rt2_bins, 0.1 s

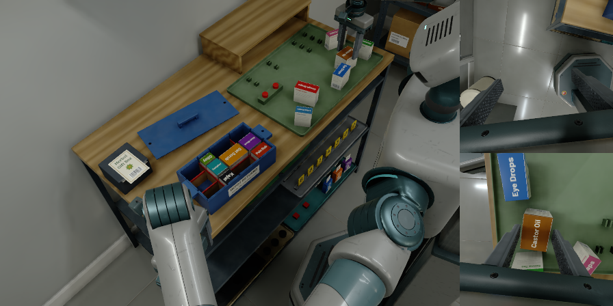R 368 -586 76, -1 1 -100, 93 -36 -1, 59. L 391 448 272, 0 0 -100, 9 -100 0, 128. Base. Camera 116 669 1087, 34 -51 -79, -88 -47 -8

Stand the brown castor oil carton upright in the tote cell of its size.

0 128 128 128 128 128 129 144 128 128 128 128 128 128 0 128 128 128
